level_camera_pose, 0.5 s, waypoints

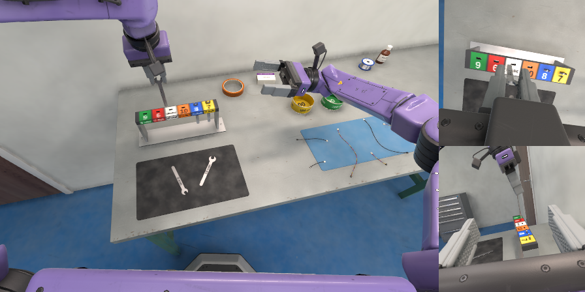R 118 374 478, -98 -16 -11, -11 0 99, 94. L -166 363 464, -6 97 25, 97 0 22, 20. Camera 600, 0 83 55, 100 0 0
R530594370402484489489500599094 L459591366494597525597500522020

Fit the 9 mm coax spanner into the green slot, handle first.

R529594370402484489489500599094 L441593362494597525597500522000
